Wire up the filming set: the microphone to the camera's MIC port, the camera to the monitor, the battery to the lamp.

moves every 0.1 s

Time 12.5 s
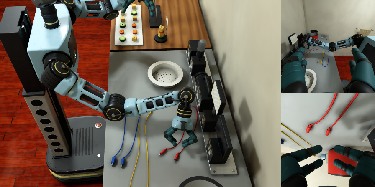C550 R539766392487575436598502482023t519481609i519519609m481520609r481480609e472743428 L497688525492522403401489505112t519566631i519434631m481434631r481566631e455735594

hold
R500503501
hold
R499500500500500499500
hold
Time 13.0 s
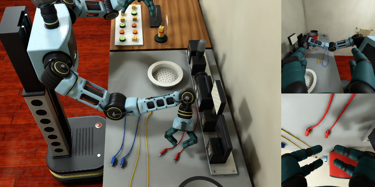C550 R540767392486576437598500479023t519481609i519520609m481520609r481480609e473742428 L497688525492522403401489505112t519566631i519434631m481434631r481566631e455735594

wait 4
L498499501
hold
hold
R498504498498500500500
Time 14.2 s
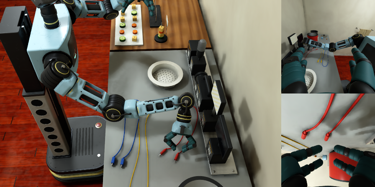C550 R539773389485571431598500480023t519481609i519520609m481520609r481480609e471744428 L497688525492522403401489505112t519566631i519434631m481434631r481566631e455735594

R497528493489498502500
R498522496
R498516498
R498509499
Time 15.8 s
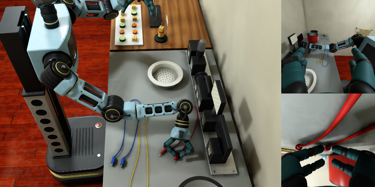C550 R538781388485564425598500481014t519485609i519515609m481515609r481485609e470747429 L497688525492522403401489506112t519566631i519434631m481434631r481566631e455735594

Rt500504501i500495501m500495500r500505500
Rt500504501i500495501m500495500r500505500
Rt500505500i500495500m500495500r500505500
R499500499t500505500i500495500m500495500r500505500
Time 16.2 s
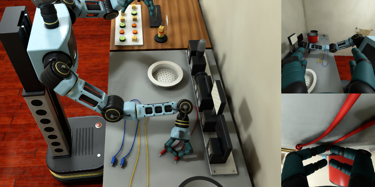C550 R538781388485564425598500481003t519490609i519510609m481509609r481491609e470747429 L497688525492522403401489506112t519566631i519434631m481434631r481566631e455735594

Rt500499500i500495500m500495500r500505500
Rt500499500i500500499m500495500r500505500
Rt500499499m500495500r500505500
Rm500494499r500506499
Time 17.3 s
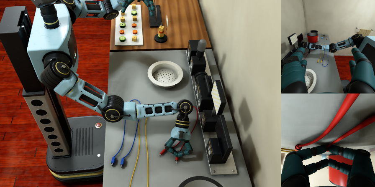C550 R539781388485564425598500481002t519490609i519508609m481505609r481495609e470747429 L497688525492522403401489506112t519566631i519434631m481434631r481566631e455735594

Rm500489491r500511491
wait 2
R498492502
R499484506500499500500
R500474516500495500500
R501468526500489500500
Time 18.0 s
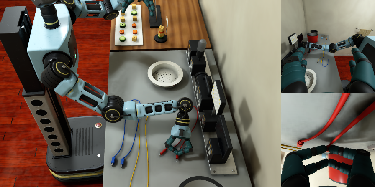C550 R539777389486564425598500482002t519490609i519508609m481505609r481495609e470747429 L497688525492522403401489506112t519566631i519434631m481434631r481566631e455735594

R502466538500483500500i500488491m500488490r500512490
R503467548500478500500t500509493i500486489m500486488r500514488
R503470555500476500500t500511491i500484486m500484485r500516485
R504473558500475500500t500512490i500482484m500483483r500517483
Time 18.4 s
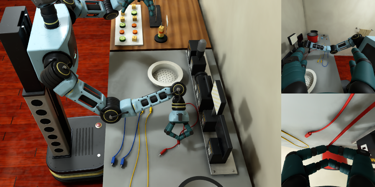C550 R540767403503565424600500503002t519490609i519508609m481505609r481495609e467751430 L497688525492522403401489506112t519566631i519434631m481434631r481566631e455735594

R504476560499475500500t500513489i500481482m500481481r500519481
R504479562499474500500t500514487i500479479m500480478r500520478
R504481563499474500500e494509530
R505483564500474500500e492511541
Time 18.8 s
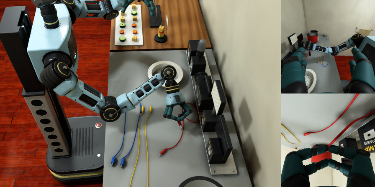C550 R543760422524564427595500531002t519490608i519508609m481505609r481495609e465755435 L497688525492522403401489506112t519566631i519434631m481434631r481566631e455734594

R504484564500475500500e489510550
R504485564500475500500e489508547
R504486565500474500500t500512490i500482483m500483483r500517483e490504538
R503487564500474500500t500510493i500485488m500486488r500514488
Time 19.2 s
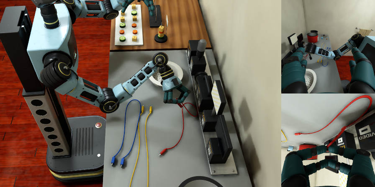C550 R545755443543565437583500556002t519490608i519508609m481505609r481495609e461758450 L497688526492522403401489506112t519566631i519434631m481434631r481566631e455735594

R503488565500474500500t500507495i500489492m500490491r500510491
R503490565500474500500t500508494i500488490m500488490r500512490
R503491566500474499500t500509493i500486489m500486488r500514488
R502492566500474499500t500511491i500484486m500484485r500516485
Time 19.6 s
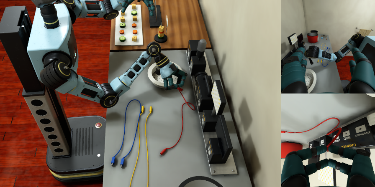C550 R546752464559565451564500577002t519490609i519508609m481505609r481495609e460757456 L497688526492522403401489506112t519566631i519434631m481434631r481566631e455734594

R502494566500474499500t500512490i500482484m500483483r500517483e501495513
R501496567500474500500t500513489i500481482m500481481r500519481e502494512
R501498567500474500500t500514487i500479479m500480478r500520478
R500501567500474500500
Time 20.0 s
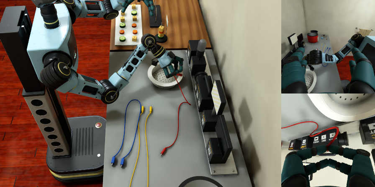C550 R547750486570564469540500592002t519490609i519508609m481505609r481495609e460756461 L497688526492522403401489506112t519566631i519434631m481434631r481566631e455734594

R500506566501474500500e502494509
R501510564501474500500m500480479r500520479e505494504
R506518557501475500500
R511524548500477500500
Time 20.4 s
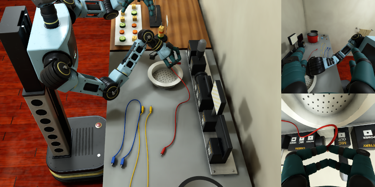C550 R548753507576564489514500599002t519490609i519508609m481505609r481495609e460754463 L497688526492522403401489505112t519566631i519434631m481434631r481566631e455735594

R516522532501482500500
R517516518501488500500
R513509507501493500500
R508505501
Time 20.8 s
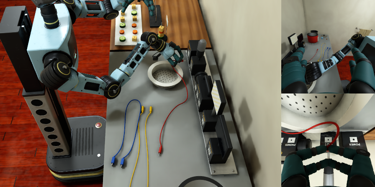C550 R553759516577564502498500600002t519490609i519508609m481505609r481495609e462752464 L497688526492522403401489505112t519566631i519434631m481434631r481566631e455735594

Rt500513489i500481481m500481481r500519481
Rt500511491i500484485m500484485r500516485
Rt500508494i500487490m500488490r500512490
Rt500507495i500489492m500490492r500510492
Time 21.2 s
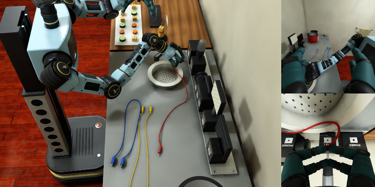C550 R554759516577564503497500600002t519490609i519508609m481505609r481495609e462752464 L497688526492522403401489506112t519566631i519434631m481434631r481566631e455735594

hold
Rm500489491r500511491
R499499499
hold
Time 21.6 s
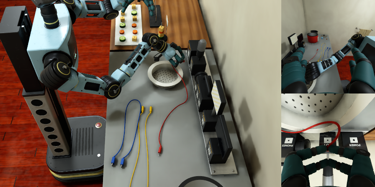C550 R554759516577564503497500600002t519490609i519508609m481505609r481495609e462752464 L497688526492522403401489506112t519566631i519434631m481434631r481566631e455735594

hold
hold
hold
R499499498
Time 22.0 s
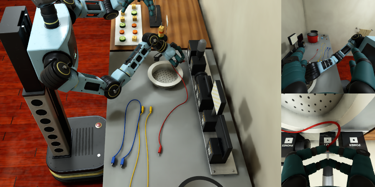C550 R554759516577564503497500600002t519490609i519508609m481505609r481495609e462752464 L497688526492522403401489506112t519566631i519434631m481434631r481566631e455735594

hold
hold
R499500498
hold
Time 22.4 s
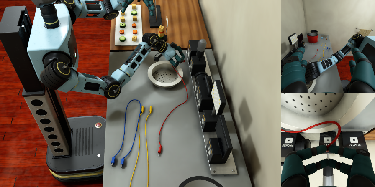C550 R554759516577564503497500600002t519490609i519508609m481505609r481495609e462752463 L497688526492522403401489506112t519566631i519434631m481434631r481566631e455735594

hold
hold
R500504499
R501511499
R504520499
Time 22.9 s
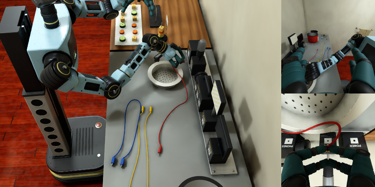C550 R554761516577564503496500600002t519490609i519508609m481505609r481495609e462752463 L497688526492522403401489506112t519566631i519434631m481434631r481566631e455735594

R506525499
R509523499
R511518499
R512511499
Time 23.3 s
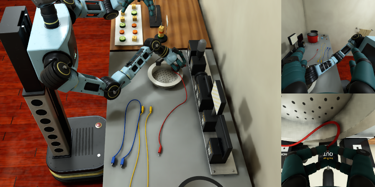C550 R557768516577564503497500600002t519490609i519508609m481505609r481495609e462753463 L497688526492522403401489505112t519566631i519434631m481434631r481566631e455735594

R511505499
R510501499
R509500499
R506499499
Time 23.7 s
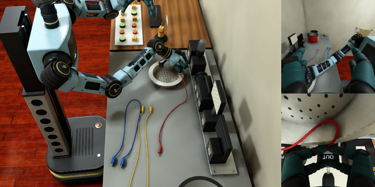C550 R561770516577564503497500600002t519490609i519508609m481505609r481495609e463750464 L497688526492522403401489505112t519566631i519434631m481434631r481566631e455735594

hold
hold
Rt500508494i500488490m500488490r500512490
Rt500509493i500486488m500486488r500514488
Rt500511491i500484486m500484485r500516485
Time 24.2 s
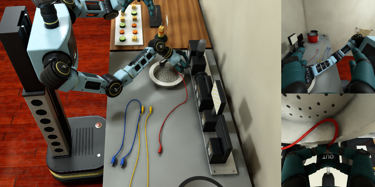C550 R561769516577564503496500600002t519490609i519508609m481505609r481495609e464750464 L497688526492522403401489506112t519566631i519434631m481434631r481566631e455735594

Rt500512490i500482483m500482482r500518482
R503500499500500497500t500514488i500480480m500481479r500519479
R505500499500500494500t500514487i500479479m500480478r500520478
R508500499500500494500
R509500499m500480479r500520479
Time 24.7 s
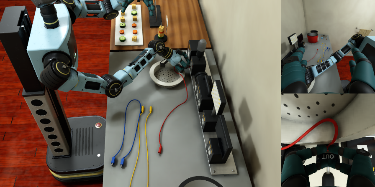C550 R563769516579561503496500600002t519490608i519508609m481505609r481495609e464750464 L497688526492522403401489506112t519566631i519434631m481434631r481566631e455735594

R511499499
R511500498
R510501498
hold
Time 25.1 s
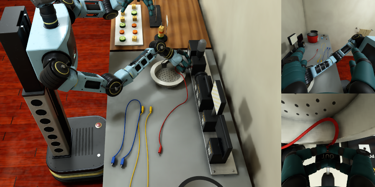C550 R564769517580560503496500600002t519490608i519508609m481505609r481495609e465749464 L496688526492522403401489506112t519566631i519434631m481434631r481566631e455735594

hold
hold
hold
R504500498
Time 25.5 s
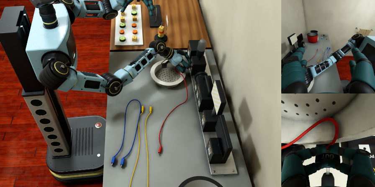C550 R564769517580560503496500600002t519490608i519508608m481505609r481495609e465748465 L496688526492522403401489506112t519566631i519434631m481434631r481566631e455734594

R501500498
R498499498
R496499498
R495499498
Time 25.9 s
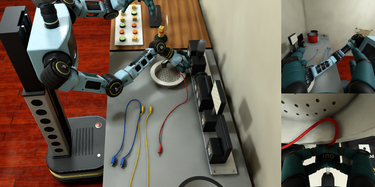C550 R564769517580560503496500600002t519490608i519508609m481505609r481495609e464749464 L498688526492522403401489506112t519566631i519434631m481434631r481566631e455734594

hold
Rt500513489i500481481m500482481r500518481
Rt500514488i500480479m500480479r500520479
L497499498
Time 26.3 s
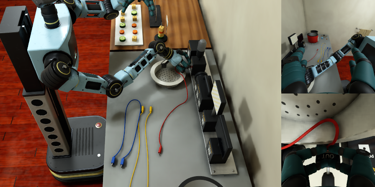C550 R564769516580560503496500600002t519490608i519508609m481505609r481495609e464750464 L497688526492522403401489505112t519566631i519434631m481434631r481566631e455735594

hold
hold
R498499499
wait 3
Ri500481480m500482480r500518480
Rt500506494i500489489m500491490r500509490
Rt500496499i500503497m500506498r500494498
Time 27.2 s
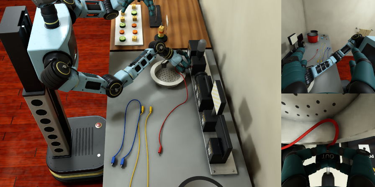C550 R564769516580560503496500600002t519490608i519508609m481505608r481495608e464750464 L497688526492522403401489506112t519566631i519434631m481434631r481566631e455735594

Rt500490501i500511500m500515501r500485501
Rt500489502i500513501
Rt500493502i500510502
Rt500498500i500504500m500504500r500496500
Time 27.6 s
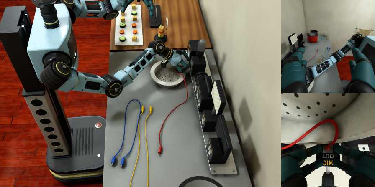C550 R564769516580560503496500600024t519480609i519519609m481519609r481481609e464750464 L497688526492522403401489506112t519566631i519434631m481434631r481566631e455735594

Ri500501500
R498498499
R495496498
R491493498
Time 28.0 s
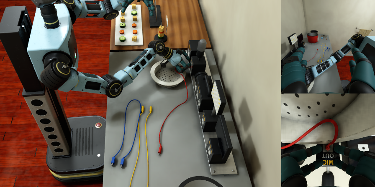C550 R563769516580560503496500600024t519480609i519520609m481519609r481481609e464750464 L497688526492522403401489506112t519566631i519434631m481434631r481566631e455735594

R487488498
R483484495501501500500
R478483488501504500500
R476484477501509501500
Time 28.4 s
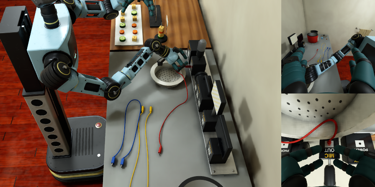C550 R558764514580560502498499600024t519480609i519520609m481519609r481481609e462753462 L497688526492522403401489506112t519566631i519434631m481434631r481566631e455735594

R475486464502516501500
R476489453502521502500
R477492446503524502500
R479493443503526503500
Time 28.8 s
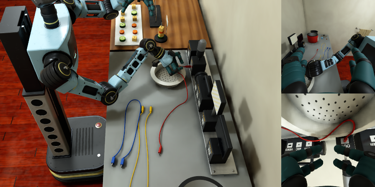C550 R551761500578562487519497598024t519480609i519520609m481519609r481481609e459757459 L497688526492522403401489506112t519566631i519434631m481434631r481566631e455735594

R480494441503527503500
R481496440503527503500
R481497440503527503500
R482498439503527503500
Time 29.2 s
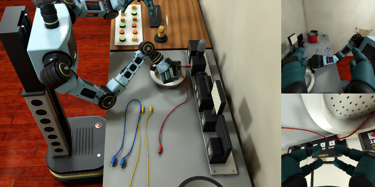C550 R545760481569565468546495589024t519480609i519520609m481519609r481481609e456760455 L497688526492522403401489506112t519566631i519434631m481434631r481566631e455735594

R482498440502527503500
R483498440502527503500
R483499440503527502500e498503494
R483499440503527502500e495503501
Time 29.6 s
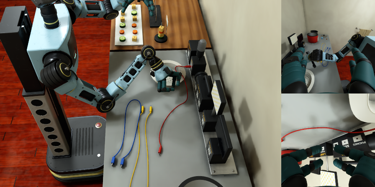C550 R540759462556568453569494572024t519480609i519520609m481519609r481481609e455762452 L497688525492522403401489506112t519566631i519434631m481434631r481566631e455735594

R483499440503527502500e493503509
R483501440502527503500e496501509
R483502441502527503500e498499511
R483502441502527503500e501498506
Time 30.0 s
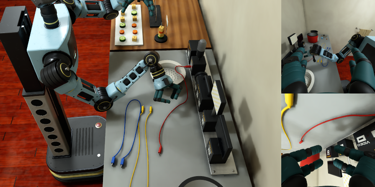C550 R534760444539571441586494550024t519480609i519520609m481519609r481481609e453763454 L497688525492522403401489506112t519566631i519434631m481434631r481566631e455735594

R483503441503526503500e504496504
R483503441503526503500e506495503
R483504442503527503500e509493499
R483505442503527503500e511491501
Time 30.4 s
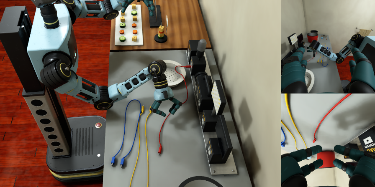C550 R529761425519574436597496524024t519480609i519520609m481519609r481481609e455762455 L497688525492522403401489505112t519566631i519434631m481434631r481566631e455735594

R484507443502527503500e513491498
R484509444502526503500e514490495
R485511447502525502500e515489496
R487513453502521502500e513490494
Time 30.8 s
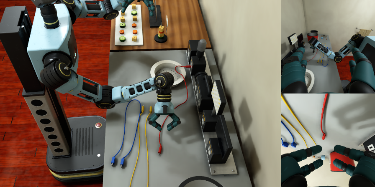C550 R524764408498576435600498496024t519480609i519520609m481519609r481481609e459759454 L497688525492522403401489505112t519566631i519434631m481434631r481566631e455735594

R490514465502515501500
R493512477501509501500
R496508487
hold
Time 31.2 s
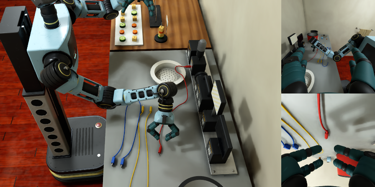C550 R522768400491577437599500485024t519480609i519520609m481519609r481481609e460758452 L497688525492522403401489505112t519566631i519434631m481434631r481566631e455735594

R499502497500501500500
R499501499
hold
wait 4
R499500501
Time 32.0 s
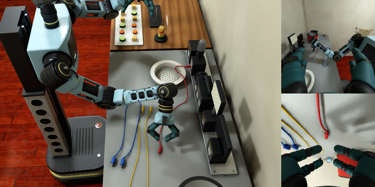C550 R522768400490577437599500485024t519480609i519520609m481519609r481481609e460758452 L497688525492522403401489506112t519566631i519434631m481434631r481566631e455735594

hold
hold
hold
R497507496496500501500
R496515492492501501500
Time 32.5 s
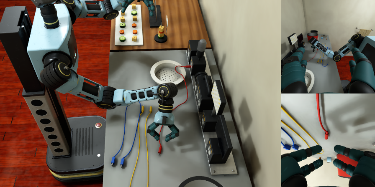C550 R522769400490576436599500485024t519480609i519520609m481519609r481481609e460758452 L497688525492522403401489506112t519566631i519434631m481434631r481566631e455735594

R495526490488501502500
R495532490486501502500
R496530493489501502500
R497522496492501501500
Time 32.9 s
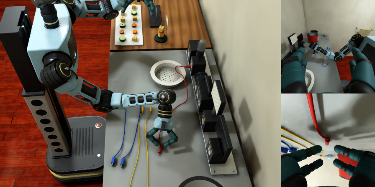C550 R521777397488567427599500483024t519480609i519520609m481519609r481481609e456762451 L497688525492522403401489505112t519566631i519434631m481434631r481566631e455735594

R498513498
R498507499
hold
hold
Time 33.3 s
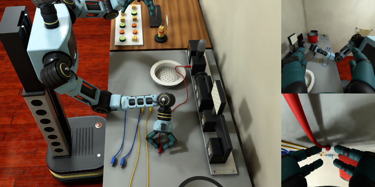C550 R520781397487564424599500483024t519480609i519520609m481519609r481481609e454763450 L497688525492522403401489506112t519566631i519434631m481434631r481566631e455735594

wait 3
Rt500505500i500495500m500495500r500505500
hold
Rt500505500i500495500m500495500r500505500
Rt500505500i500495500m500495500r500505500
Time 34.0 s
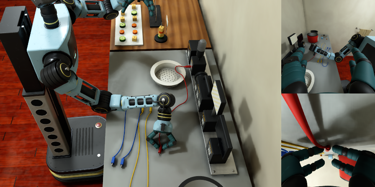C550 R520781397487564425599500483015t519485609i519515609m481515609r481485609e454763450 L497688525492522403401489506112t519566631i519434631m481434631r481566631e455735594

Rt500505500i500495500m500495500r500505500
Rt500505500i500495500m500495500r500505500
Rt500505500i500495500m500495500r500505500
Rt500505500i500495500m500495500r500505500
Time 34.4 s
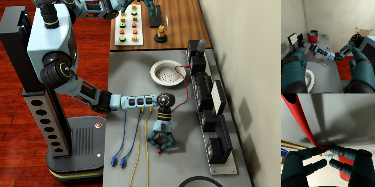C550 R520781397487564425599500483003t519491609i519510609m481509609r481491609e454763450 L497688525492522403401489506112t519566631i519434631m481434631r481566631e455735594

Rt500503500i500501500m500495500r500505500
Rt500499499m500495500r500505500
Rt500499499i500500499m500495500r500505500
Rm500494499r500506499
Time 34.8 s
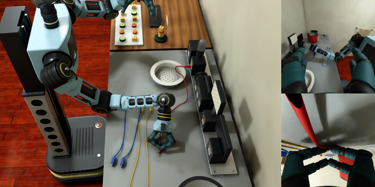C550 R520781397487564425599500483004t519491609i519511609m481506611r481494611e454763450 L497688525492522403401489506112t519566631i519434631m481434631r481566631e455735594

Rt500503498i500496497m500496496r500504496
Rt500507495i500490493m500490490r500510490
Rt500508495i500489492m500488489r500512489
hold
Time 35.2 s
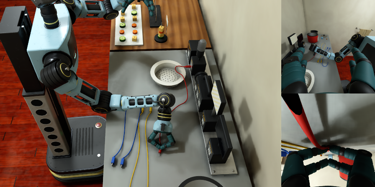C550 R520781397487564425599500483002t519492608i519510609m481505610r481495610e454763450 L497688525492522403401489506112t519566631i519434631m481434631r481566631e455735594

hold
hold
R499492501
R500483503
R501476507500495500500
